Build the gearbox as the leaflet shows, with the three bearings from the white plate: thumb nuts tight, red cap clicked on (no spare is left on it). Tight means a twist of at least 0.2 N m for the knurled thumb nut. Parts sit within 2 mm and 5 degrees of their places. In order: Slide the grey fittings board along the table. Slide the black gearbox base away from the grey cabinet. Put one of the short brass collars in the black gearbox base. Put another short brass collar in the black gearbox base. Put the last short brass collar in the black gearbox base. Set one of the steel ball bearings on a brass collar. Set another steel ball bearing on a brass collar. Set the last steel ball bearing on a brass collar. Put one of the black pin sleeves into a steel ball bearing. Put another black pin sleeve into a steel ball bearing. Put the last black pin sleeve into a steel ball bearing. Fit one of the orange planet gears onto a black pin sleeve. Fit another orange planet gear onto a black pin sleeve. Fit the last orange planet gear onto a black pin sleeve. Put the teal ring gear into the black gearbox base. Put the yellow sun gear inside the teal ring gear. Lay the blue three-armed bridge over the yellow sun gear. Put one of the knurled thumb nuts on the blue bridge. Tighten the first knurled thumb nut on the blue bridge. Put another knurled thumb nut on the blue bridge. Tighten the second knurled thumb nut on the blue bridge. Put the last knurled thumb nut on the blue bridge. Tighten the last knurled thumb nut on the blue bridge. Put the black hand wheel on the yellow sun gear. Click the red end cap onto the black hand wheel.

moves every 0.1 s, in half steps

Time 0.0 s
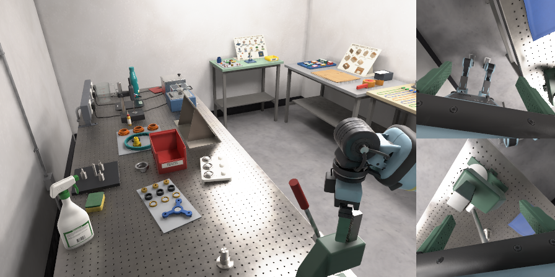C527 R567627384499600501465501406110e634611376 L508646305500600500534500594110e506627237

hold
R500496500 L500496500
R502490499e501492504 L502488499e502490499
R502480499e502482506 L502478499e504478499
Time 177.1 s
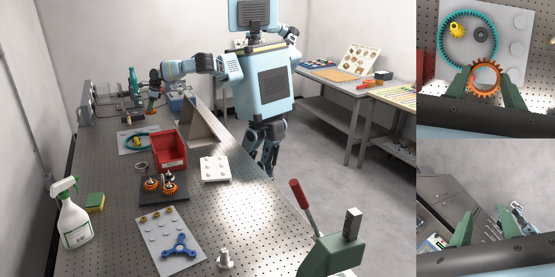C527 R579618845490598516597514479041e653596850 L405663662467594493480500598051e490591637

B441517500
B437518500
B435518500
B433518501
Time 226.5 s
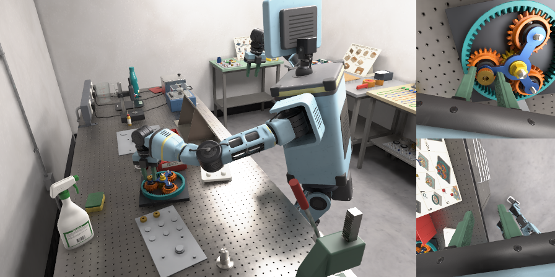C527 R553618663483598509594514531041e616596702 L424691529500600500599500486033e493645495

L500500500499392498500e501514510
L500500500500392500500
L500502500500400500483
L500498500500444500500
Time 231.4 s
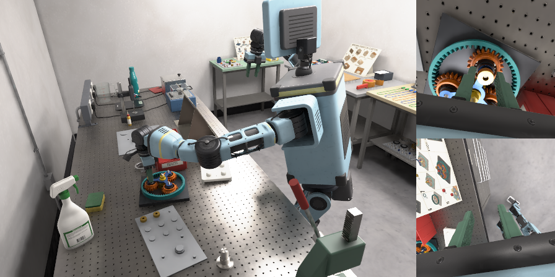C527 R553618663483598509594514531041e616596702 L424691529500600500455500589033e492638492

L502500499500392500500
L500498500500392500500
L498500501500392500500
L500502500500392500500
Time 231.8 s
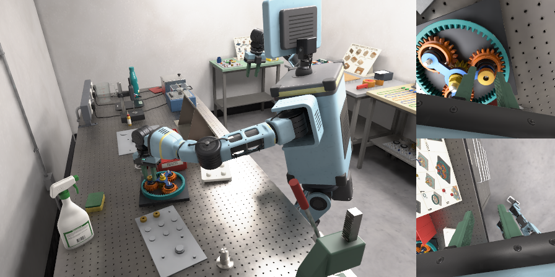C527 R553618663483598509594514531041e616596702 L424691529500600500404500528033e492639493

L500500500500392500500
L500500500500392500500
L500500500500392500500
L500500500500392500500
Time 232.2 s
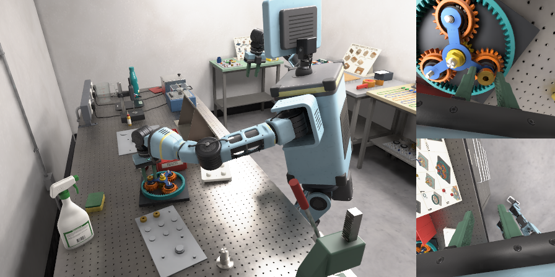C527 R553618663483598509594514531041e616596702 L424691529500600500414500449033e492640493

L500500500500392500500
L500500500500392500500
L500500500500392500500
L500500500500392500500
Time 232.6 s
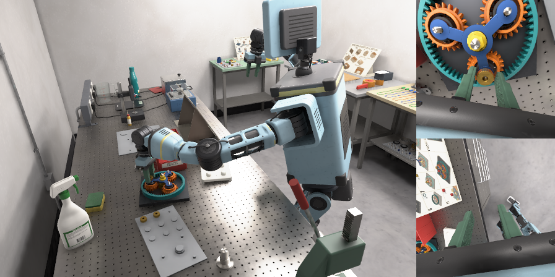C527 R553618663483598509594514531041e616596702 L424691529500600500479500402033e493641493

L500500500500392500500
L500500500499392498500
L500500500499392498500e501512510
L501500502498392501500
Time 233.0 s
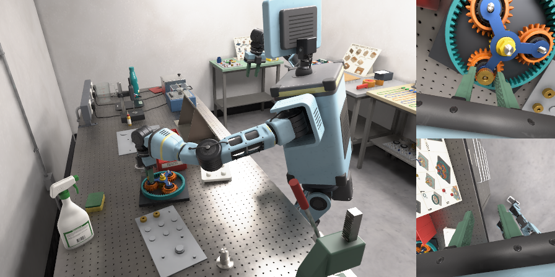C527 R553618663483598509594514531041e616596702 L424691529501600500557500418033e493643495

L502500499498392501500
L500500500500392500500
L500502500500392500500
L500500500500392500500
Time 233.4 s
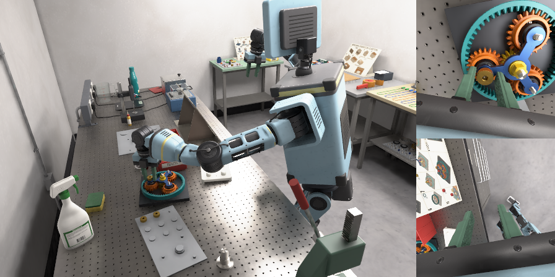C527 R553618663483598509594514531041e616596702 L425691529500600500599500486033e493645495

L500498500500392500500
L500500500499392498500
L500502500499400498482
L500502500500442500500
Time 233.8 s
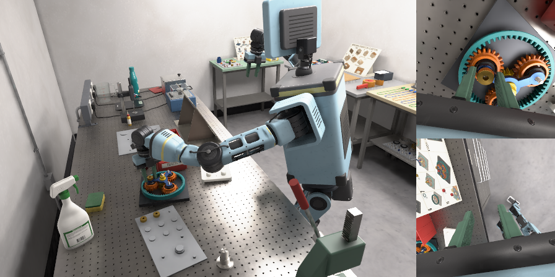C527 R553618663483598509594514531041e616596702 L424691529501600500579500561029e493647497

L500500500500496500500
L502500499500550500500
L500500500500590500500
L500500500500606500500
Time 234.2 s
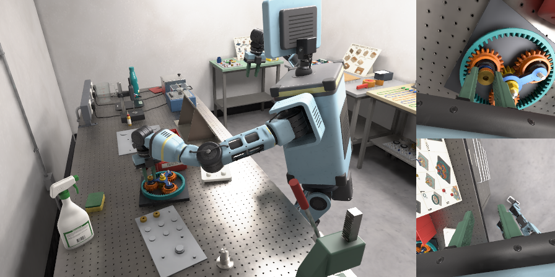C527 R553618663483598509594514531041e616596702 L424691529501600500593499536026e493646496

L500500500501608502500
L502500499500608500500
L502500499500608500500
L503500501500608500500
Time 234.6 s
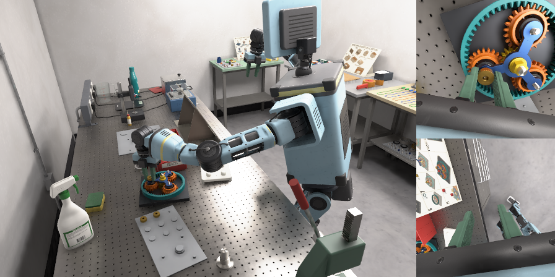C527 R553618663483598509594514531041e616596702 L424691529500600499590499457026e493644495

L503500501500608500500
L503500501502610499500
L502500499502610499500
L502500499500608500500
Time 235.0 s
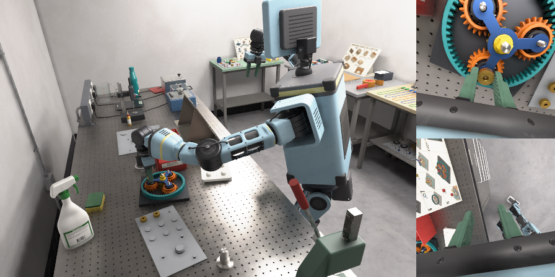C527 R553618663483598509594514531041e616596702 L424691529500600499529499404026e493642494

L502500499500608500500
L502500499502608499500
L502500499502608499500
L502500499500608500500
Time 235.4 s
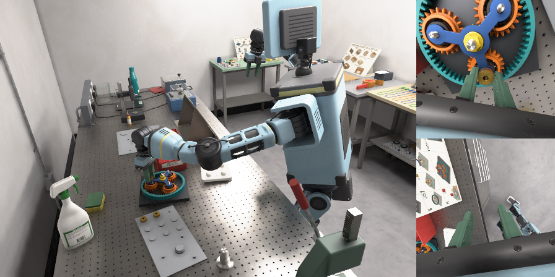C527 R553618663483598509594514531041e616596702 L424691529500600500450500413026e492640493

L502500499500608500500
L502500499502608499500e500500500
L502500499500608500500
L502500499500608500500
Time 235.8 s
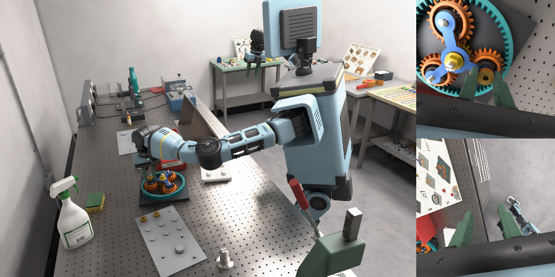C527 R553618663483598509594514531041e617596702 L424691529500600500403500477026e492640493

L502500499500608500500
L502500499500608500500
L502500499500608500500
L502500499500608500500
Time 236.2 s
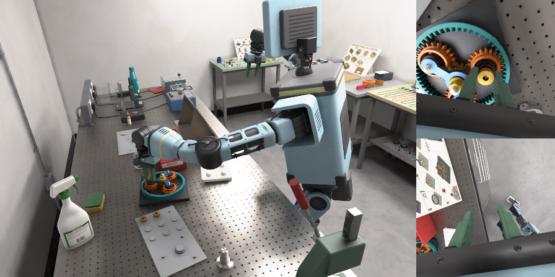C527 R553618663483598509594514531041e616596702 L424691529500600500417500556026e492638492

L500500500500610500500
L500500500500608500500
L500500500500608500500
L500500500500608500500
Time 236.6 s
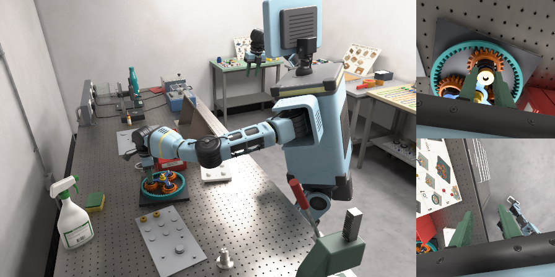C527 R553618663483598509594514531041e616596702 L425691529500600500485500599026e492637492

L500500500500602500500
L500500500500564500500
hold
hold
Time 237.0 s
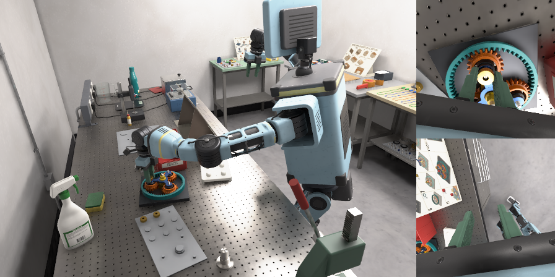C527 R553618663483598509594514531041e616596702 L425691529500600500533500595026e492637492

hold
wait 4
L500500500500494500510
L500500500500482500507
L500500500500448500500
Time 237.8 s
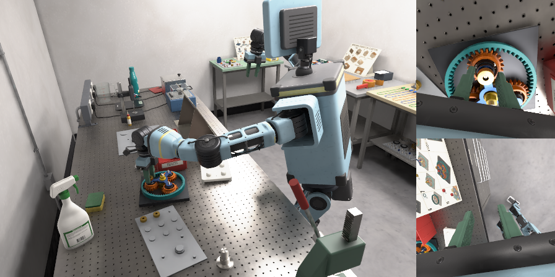C527 R553618663483598509594514531041e617596702 L425691529500600500527500596036e492637492

L500500500500412500500
L500500500500394500500
L500502500500392500500
L500502500500392500500
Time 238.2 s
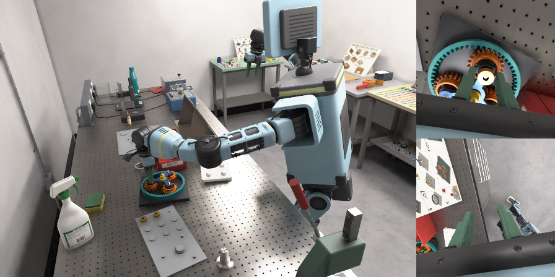C527 R553618663483598509594514531041e617596702 L424691529500600500455500589033e492637492

L500500500500392500500
L500500500500392500500
L500500500500392500500
L500500500500392500500
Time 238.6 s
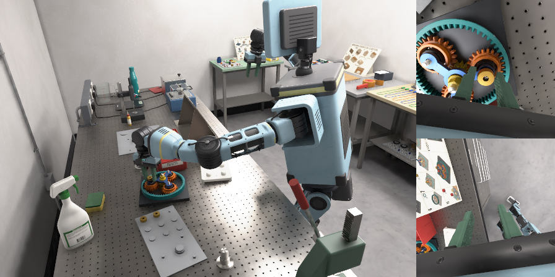C527 R553618663483598509594514531041e616596702 L424691529500600500404500528033e492638493

L500500500500392500500e501512504
L500500500500392500500
L500502500500392500500
L500500500500392500500
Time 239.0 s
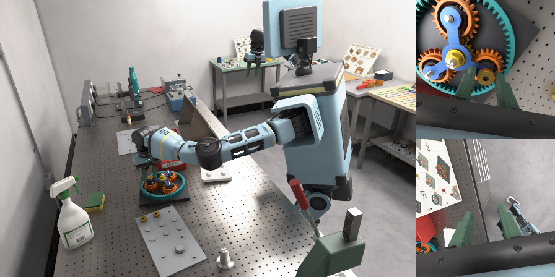C527 R553618663483598509594514531041e616596702 L424691529500600500414500449033e493640493

L502500499500392500500
L500500500500392500500
L500500500500392500500
L500500500499392498500
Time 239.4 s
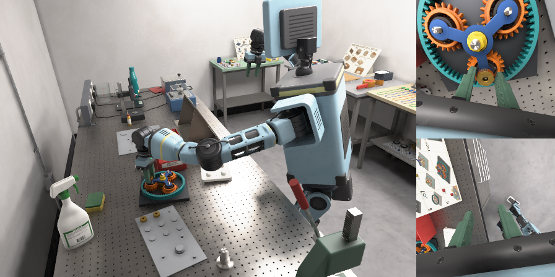C527 R553618663483598509594514531041e616596702 L425691529500600500479500402033e493642494

L500500500499392498500
L500500500500392500500
L500500500498392501500
L499500498498392501500
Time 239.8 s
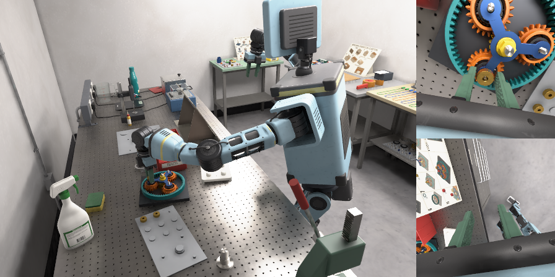C527 R553618663483598509594514531041e616596702 L424691529500600500557500418033e493643494

L500502500500392500500
L500500500500392500500
L500500500499392498500
L502500499500392500500e501516508
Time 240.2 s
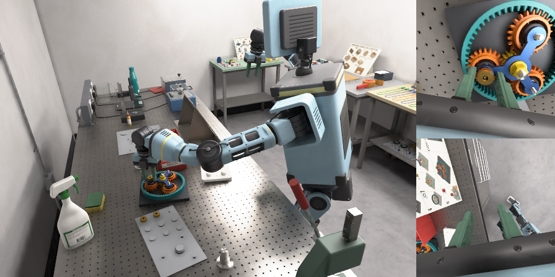C527 R553618663483598509594514531041e616596702 L424691529500600500599500486033e493644495

L500502500500392500500
L500502500500392500500
L500500500499400498482
L501500502500444500500
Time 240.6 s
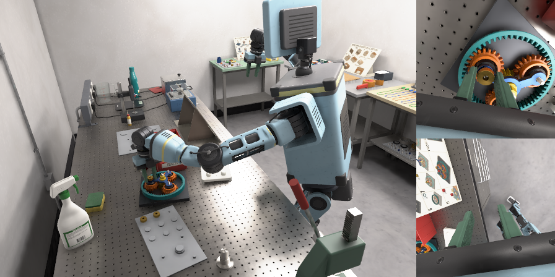C527 R553618663483598509594514531041e616596702 L425691529501600500579500561027e494647497

L500500500500496500500
L500500500500550500500
L500500500500588500500
L501500502500604500500
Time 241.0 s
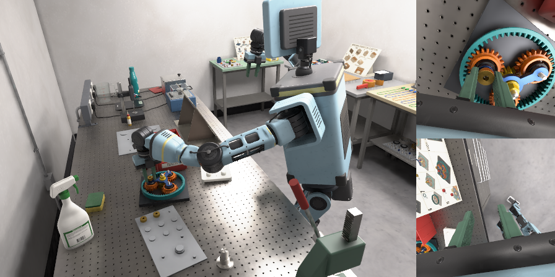C527 R553618663483598509594514531041e616596702 L424691529500600500593500536026e493646496

L501500502500608500500
L501500502500610500500
L501500502500608500500
L503500501502608499500
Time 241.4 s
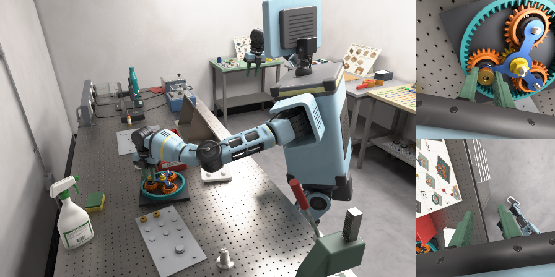C527 R553618663483598509594514531041e616596702 L424691529500600499590499457026e493644495

L503500501502608499500
L503500501500608500500
L503500501500610500500
L503500501502610499500
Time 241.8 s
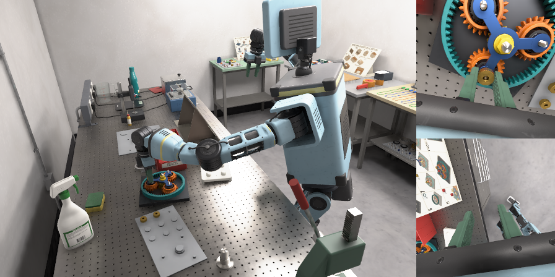C527 R553618663483598509594514531041e616596702 L424691529500600499529499404026e493642495

L504500501502608499500
L504500501502608499500
L504498499502608499500
L504498499502608499500
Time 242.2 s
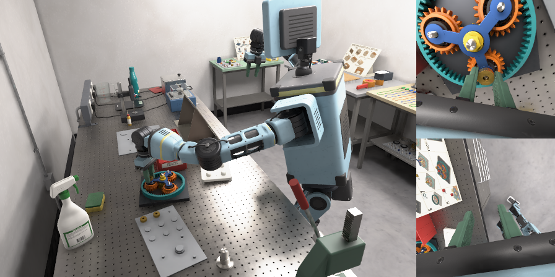C527 R553618663483598509594514531041e616596702 L424692529500600500450500413026e492641494

L504498499500608500500
L504498499500608500500
L503498497500608500500
L503498497500608500500
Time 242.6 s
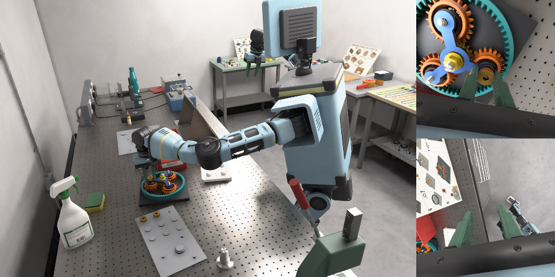C527 R553618663483598509594514531041e616596702 L424692529500600500402500478026e492639493

L501498497500608500500
L501498497500608500500
L501498497500608500500
L501498497500608500500
